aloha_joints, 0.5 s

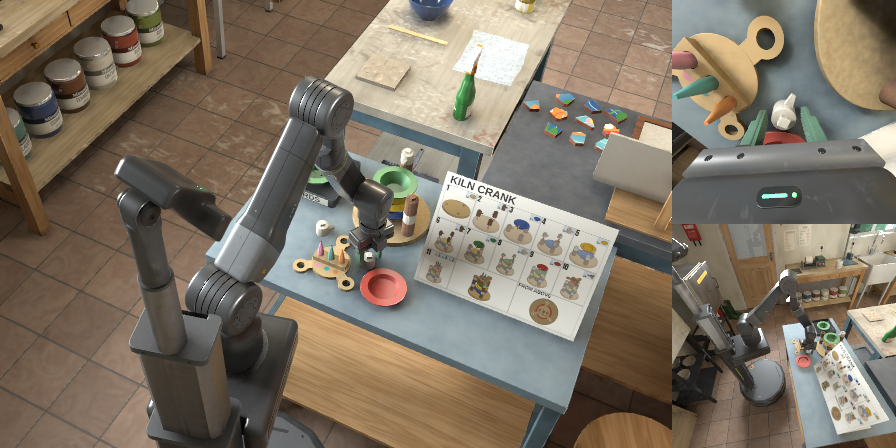R joints 24 55 95 0 30 -71, 455 -246 28, 1 0 -100, 72 -69 0, 47. Torso joints 520. Base. Camera -767 -372 1531, 65 12 -75, 21 -98 3
[0.418, 0.954, 1.666, 0.007, 0.515, -1.233, 0.43, 0.520, 0.000, 0.000, 0.000]

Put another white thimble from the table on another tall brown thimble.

[0.418, 0.963, 1.664, 0.008, 0.508, -1.234, 0.07, 0.520, 0.000, 0.000, 0.000]
